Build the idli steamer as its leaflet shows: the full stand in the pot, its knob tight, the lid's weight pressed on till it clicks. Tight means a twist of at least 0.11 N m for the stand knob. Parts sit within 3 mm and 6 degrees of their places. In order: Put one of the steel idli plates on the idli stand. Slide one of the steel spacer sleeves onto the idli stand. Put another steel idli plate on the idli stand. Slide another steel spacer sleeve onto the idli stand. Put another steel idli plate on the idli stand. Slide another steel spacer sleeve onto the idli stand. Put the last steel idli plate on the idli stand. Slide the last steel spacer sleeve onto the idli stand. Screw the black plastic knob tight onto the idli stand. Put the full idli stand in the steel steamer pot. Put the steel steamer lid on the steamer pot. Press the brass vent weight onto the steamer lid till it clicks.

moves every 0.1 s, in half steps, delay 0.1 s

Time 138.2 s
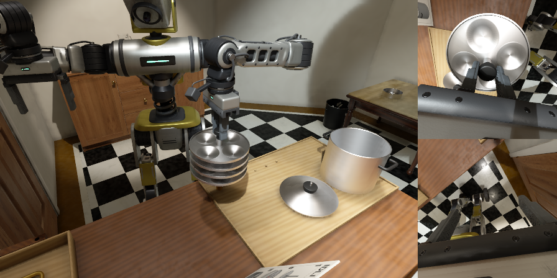C533 R389570397500600500401500486110e332544430 L501589394500600499457500590030e560547438

L587478521500462500500e542504563
L587478521500462500500e537502562
L585478523500462500500e532500563
L585478523500462500500e527504559
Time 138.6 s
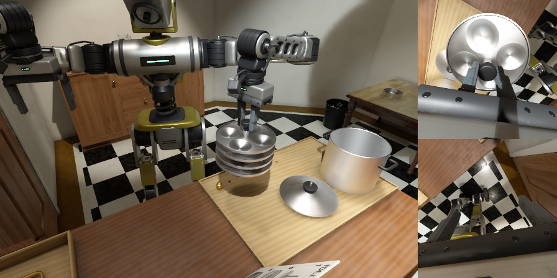C533 R389570397500600500401500486110e332544430 L522585399499600500430500572030e569547451

L587478521500462500500e523506557
L587478521499462498500e520504554
L587480521499462498500e517504554
L585478523500462500500
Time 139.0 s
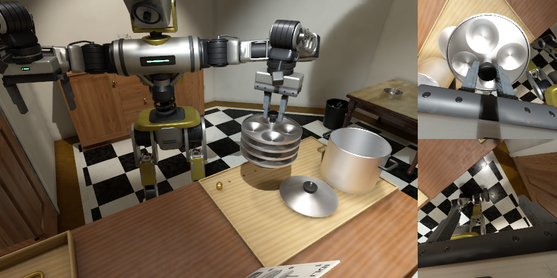C533 R390570397500600500401500486110e332544430 L539582403499600499415500552030e575548464

L587478521500462500500
L587478521500462500500
L587480521500462500500
L585480523500460500500
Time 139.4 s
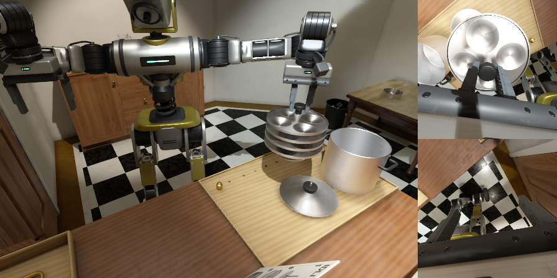C533 R390570397500600500401500486110e332544430 L560578408500600499402500522030e577550474

L585482523500460500500
L587486521500462500500
L584492521499464498500
L570506518499466498500
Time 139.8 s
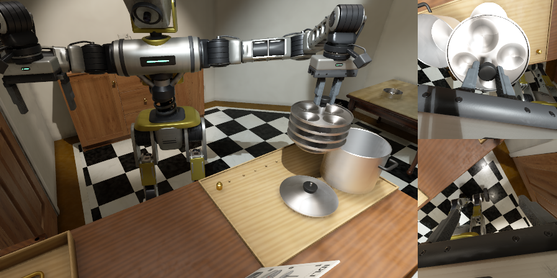C533 R390570397500600500401500486110e332544430 L579575413499600500400499493030e578551479

L551518514500472500500
L526514507500484500500
hold
hold
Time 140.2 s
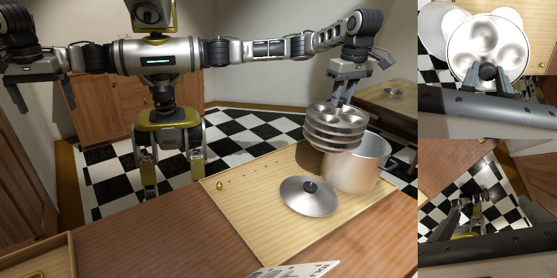C533 R390570397500600500401500486110e332544430 L590579416500600500404500473030e578552482

hold
L498494501
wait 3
L498494501
hold
hold
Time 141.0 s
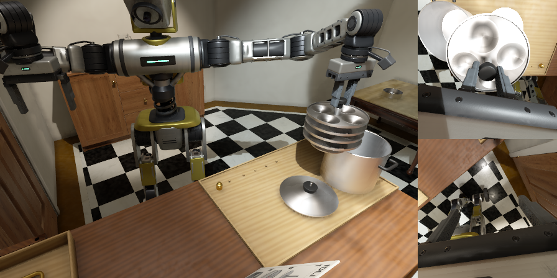C533 R390570397500600500401500486110e332544430 L590578416500600499404500473030e578552482

hold
L530496509
L564496517
L582496525
L579496524
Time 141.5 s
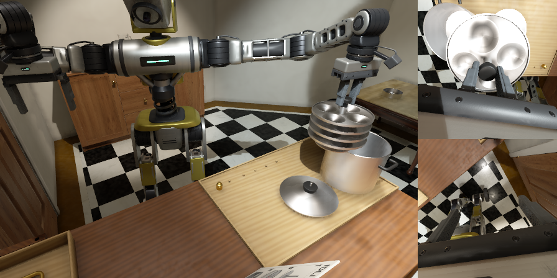C533 R389570397500600500401500486110e332544430 L597578418500600499404500473030e578552482

L578496523
L574496520
L564500517e496486483
L551508514
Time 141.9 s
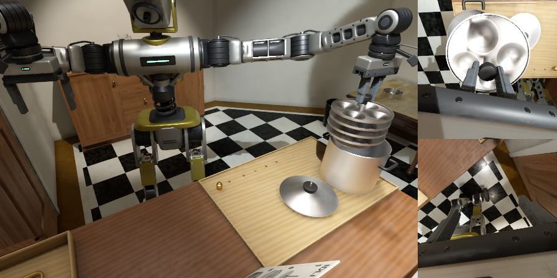C533 R390570397500600500401500486110e332544430 L614579423500600499404499473030e578552480

L531514510
L515524504
L506532501
L500540500
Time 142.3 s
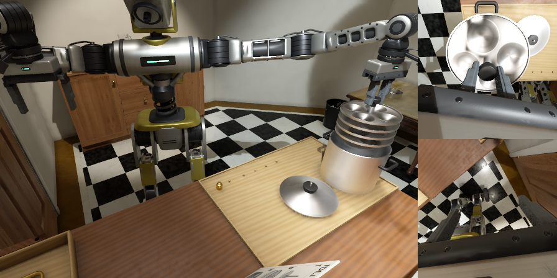C533 R390570397500600500401500486110e332544430 L622583425500600499404500473030e578551479

L498550501
L498562501
L500568500
L500568500
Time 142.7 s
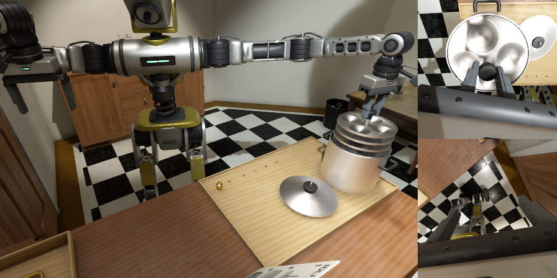C533 R390570397500600500401500486110e332544430 L622595425500600499404500473030e578554482

L497566499
L498560501
L499534503
L499508503
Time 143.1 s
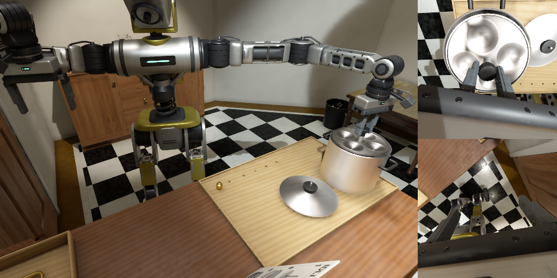C533 R390570397500600500401500486110e332544430 L622611425500600499404500473030e578557483

hold
hold
hold
L499510498
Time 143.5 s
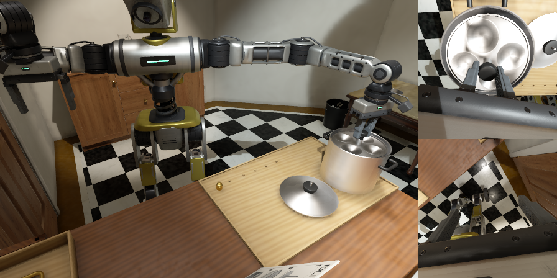C533 R390570397500600500401500486110e332544430 L622612425500600499404500473030e578557484

L501526497
L502532499
L500526500
L498518501
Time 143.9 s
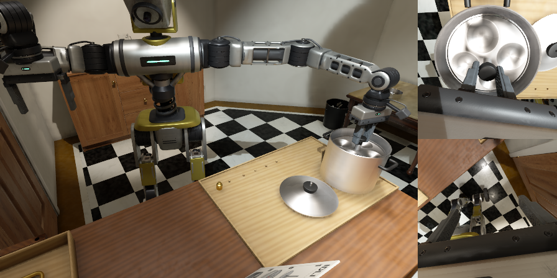C533 R390570397500600500401500486110e332544430 L622619425500600499404500473030e578558483

L499516498500500500520
hold
L498500501
hold
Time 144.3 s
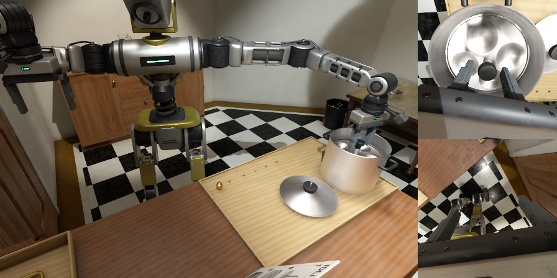C533 R389570397500600500401500486110e332544430 L622621425500600499404500473050e578558482

hold
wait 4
L502500499
hold
hold
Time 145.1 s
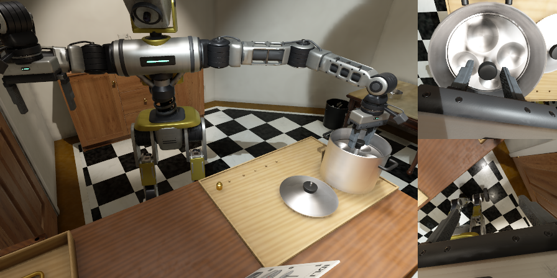C533 R389570397500600500401500486110e332544430 L622622425500600499404500473050e578558482

hold
L497464495500500500514
L489430488
L471428467
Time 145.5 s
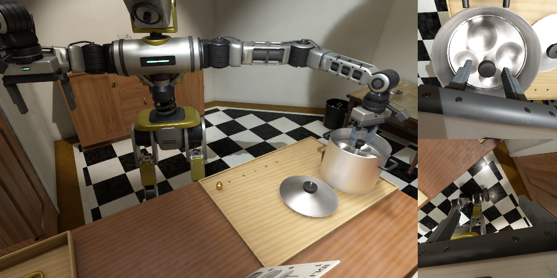C533 R390570397500600500401500486110e332544430 L622617424500600499404500473064e578558482

L452448446
L436474430e496490465
L429496430e494492463
L418504439e494496473
